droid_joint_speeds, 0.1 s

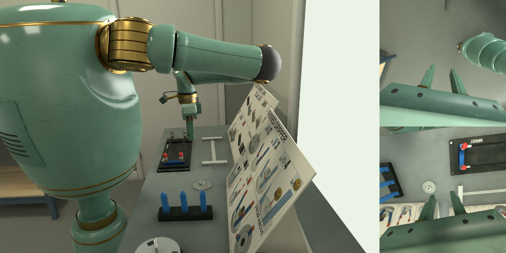R joints 76 47 -96 129 -142 100 104, 318 -168 170, 0 0 -100, 77 63 0, 36. L joints 55 90 -76 122 102 -84 23, 301 424 173, 0 0 -100, -59 -81 0, 36. Torso joints 462. Base. Camera -392 -683 508, 76 55 -33, 56 -82 -8

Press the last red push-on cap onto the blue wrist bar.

done
